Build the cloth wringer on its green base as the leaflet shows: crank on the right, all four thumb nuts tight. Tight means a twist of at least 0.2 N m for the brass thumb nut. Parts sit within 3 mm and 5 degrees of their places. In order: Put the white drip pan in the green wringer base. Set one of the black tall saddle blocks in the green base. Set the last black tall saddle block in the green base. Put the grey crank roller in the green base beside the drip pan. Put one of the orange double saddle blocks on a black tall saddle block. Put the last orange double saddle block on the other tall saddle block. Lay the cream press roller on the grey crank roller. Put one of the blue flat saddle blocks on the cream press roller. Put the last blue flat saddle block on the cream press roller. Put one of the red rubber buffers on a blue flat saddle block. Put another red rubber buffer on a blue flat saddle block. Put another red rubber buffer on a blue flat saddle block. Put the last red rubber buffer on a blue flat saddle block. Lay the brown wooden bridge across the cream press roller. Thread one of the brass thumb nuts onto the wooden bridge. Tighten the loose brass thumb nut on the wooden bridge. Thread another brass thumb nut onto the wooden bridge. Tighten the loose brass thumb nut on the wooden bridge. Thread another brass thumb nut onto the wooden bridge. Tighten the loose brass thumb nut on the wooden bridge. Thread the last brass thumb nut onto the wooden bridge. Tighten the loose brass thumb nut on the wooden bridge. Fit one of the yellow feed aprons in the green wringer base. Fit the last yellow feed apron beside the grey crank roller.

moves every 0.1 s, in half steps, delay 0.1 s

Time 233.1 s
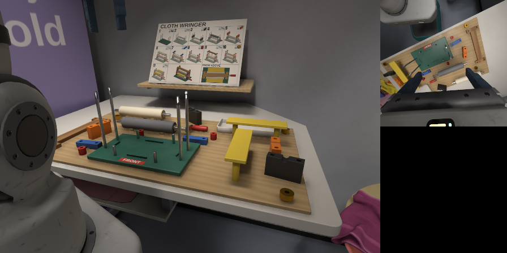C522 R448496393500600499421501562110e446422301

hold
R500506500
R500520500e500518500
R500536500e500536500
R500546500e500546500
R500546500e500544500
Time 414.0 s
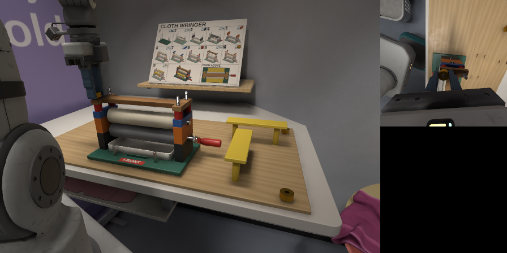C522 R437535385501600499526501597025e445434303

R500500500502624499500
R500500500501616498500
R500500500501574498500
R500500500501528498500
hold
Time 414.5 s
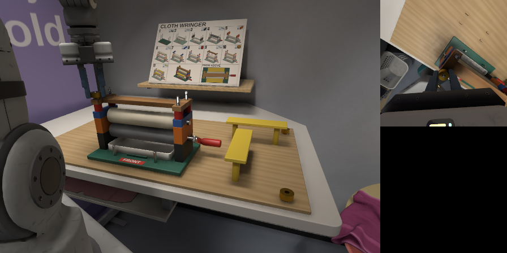C522 R437535385501600498595500532025e445434303

hold
R500500500500498500514
R500500500500490500506
R500500500500448500500
R500500500500404500500
R500500500500382500500
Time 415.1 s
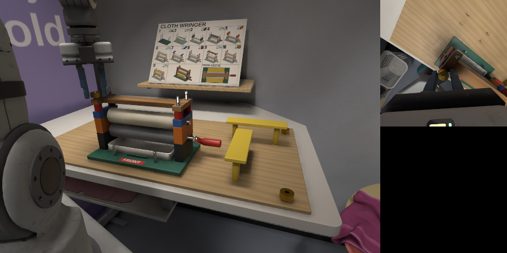C522 R437535385501600499590500544031e445434303

R500500500500378500500
R500500500498378499500
R500500500498378499500
R500500500498378501500
R500498500498378501500
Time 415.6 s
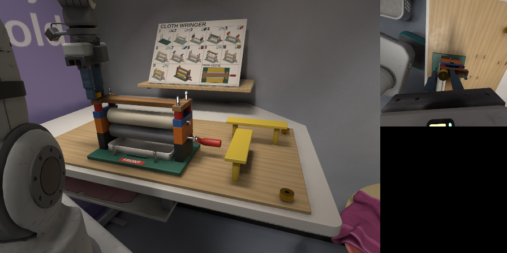C522 R437535385502600499502501600031e445434303

R500498500498378499500
R500500500500378500500
R500500500500378500500
R502500501498378499500
R500500500498378499500
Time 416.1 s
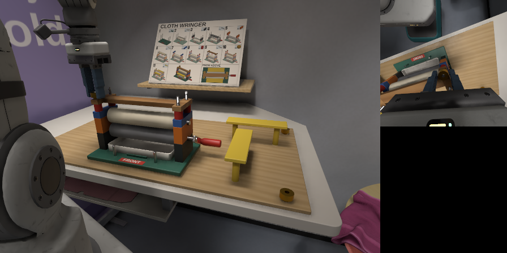C522 R437535385501600499412501547031e445434303

R500500500498378501500
R501500498498376501500
R500500500498376499500
R500500500500378500500
R500500500500378500500
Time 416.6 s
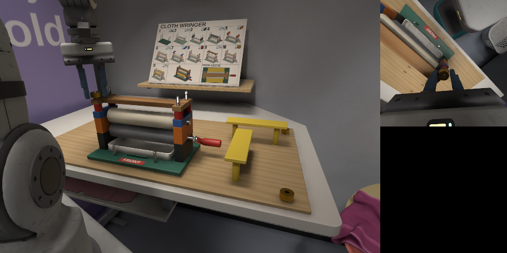C522 R437535385501600498419500441031e445434303

R500500500500378500500
R500500500498378499500
R500498500498378499500
R500498500498378499500
R500500500499378502500
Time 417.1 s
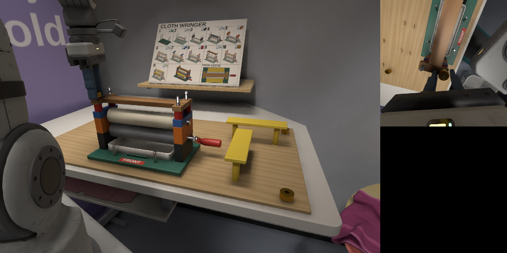C522 R437535385501600499517498401031e445434303

R500500500499386502485
R500500500500422500500
R500500500500472500500
R500500500500540500500
R500500500500594500500
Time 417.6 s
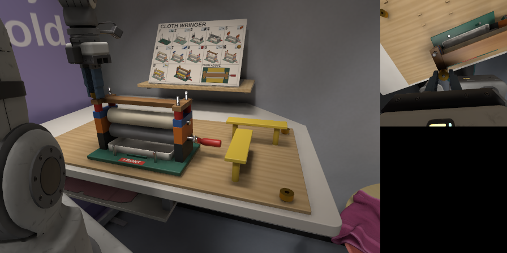C522 R437535385501600499581498442025e445434303

R500500500502620501500
R500500500502624499500
R500500500501624498500
R500500500500622500500
R500500500502624501500
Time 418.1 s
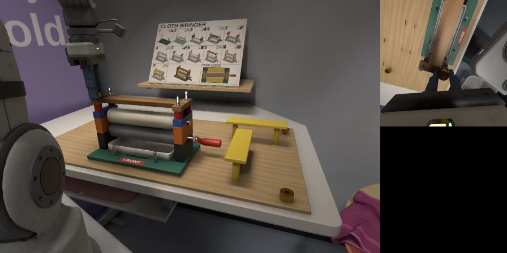C522 R437535385502600499495499400025e445434303

R500500500502624501500
R499500502502624501500
R499500502502624499500
R499500502502624499500
R499500502502622501500
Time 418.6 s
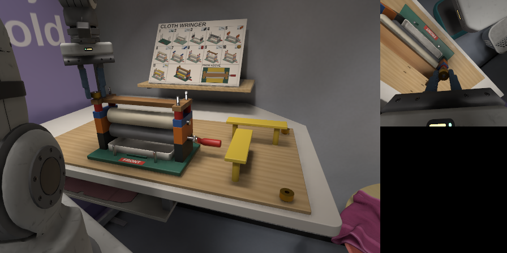C522 R437535385501600499408501461025e445434303

R499500502502622501500
R499500502502624501500
R500500500502624499500
R500500500502624499500
R500500500502624501500
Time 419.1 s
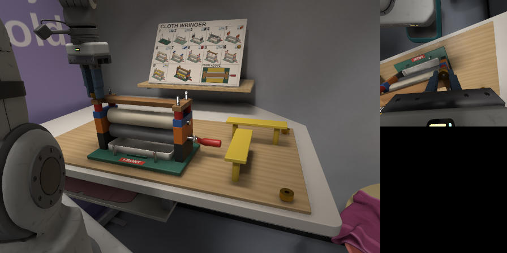C522 R437535385501600499424502565025e445434303

R500500500500624500500
R500500500500624500500
R500500500502624501500
R500500500502624499500
R500500500502624499500
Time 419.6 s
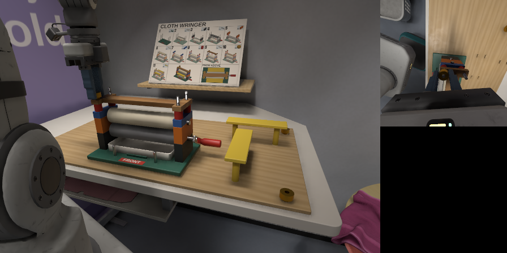C522 R437535385501600499526501596025e445434303

R500500500502622501500
R500500500502614501500
R500500500501574498500
R500500500501530498500
hold
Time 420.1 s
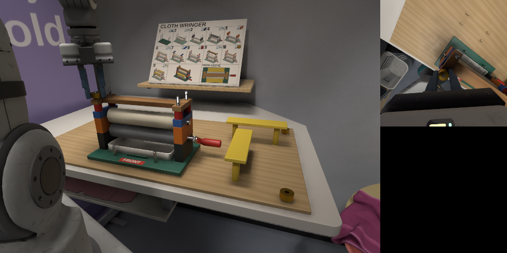C522 R437535385501600499595499532025e445434303

hold
R500500500500498500515
R500500500500488500506
R500500500500446500500
R500500500500404500500
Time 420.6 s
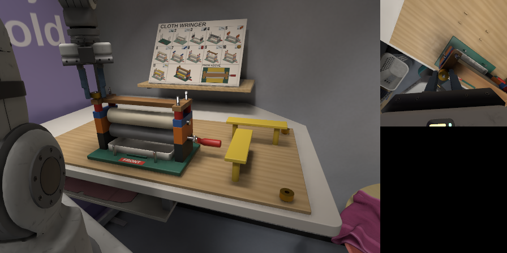C522 R437535385501600499593499537032e445434303

R500500500498382499500
R500500500498378499500
R500500500498378501500
R500498500499378502500
R500498500499378502500
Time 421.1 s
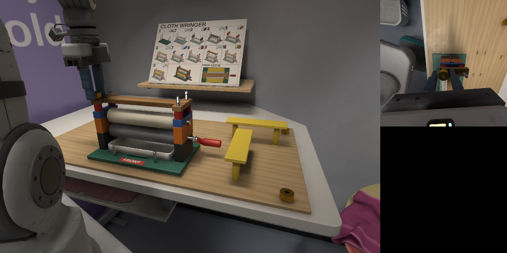C522 R437535385501600499513501599031e445434303

R500500500498378499500
R500500500498378499500
R500500500500378500500
R500500500500378500500
R500500500498378499500
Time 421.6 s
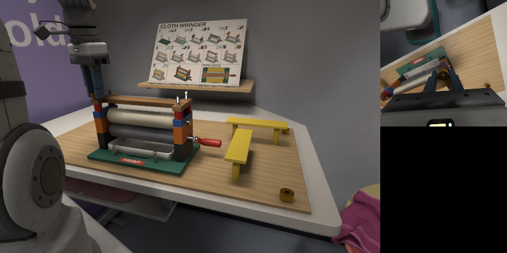C522 R437535385501600499417501556031e445434303

R500500500498378499500
R502500501498378499500
R501500498498378499500
R500500500498378499500
R500500500498376501500
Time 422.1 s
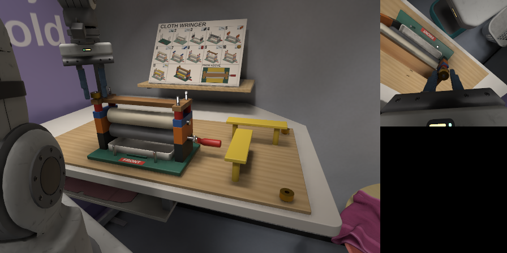C522 R437535385502600499413501451031e445434303

R500498500499376502500
R500500500500378500500
R500500500500378500500
R500500500498378499500
R500500500498378499500
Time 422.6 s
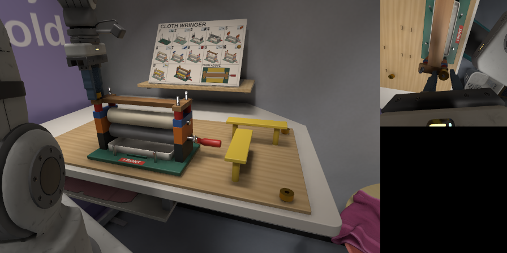C522 R437535385501600499506499400031e445434303

R500500500500378500500
R500500500500386500485
R500498500500424500500
R500498500500472500500
R500500500500534500500
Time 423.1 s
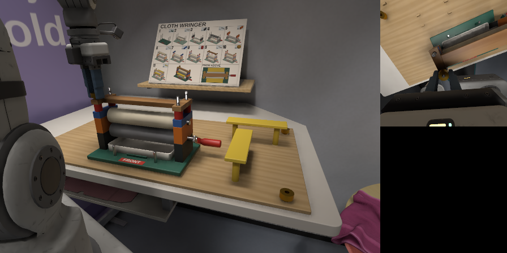C522 R437535385501600499581498441024e445434303

R500500500500584500500
R500500500500610500500
R500500500500614500490
R500500500502614501500
R500500500502614501500
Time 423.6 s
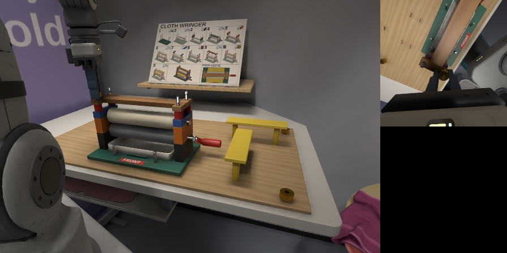C522 R437535385501600498514498401024e445434303

R500500500502614499500
R500500500502612499500
R499500502502612501500
R499500502502614501500
R499500502502614501500
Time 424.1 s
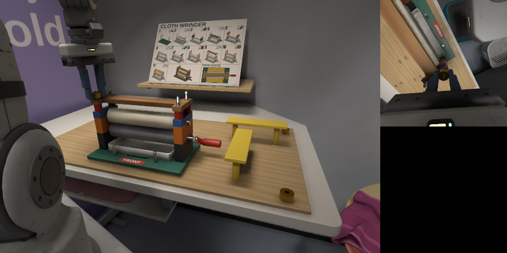C522 R437535385501600499423500436024e445434303

R499500502502614499500
R499500502502612499500
R499500502502612499500
R499500502502614499500
R499500502502614499500
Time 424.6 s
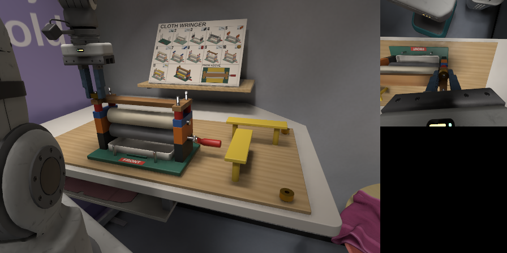C522 R437536385501600498403501523024e445434303

R499500502502614499500
R501500502502612499500
R502500501502612499500
R502500501502614499500
R502500501502614501500
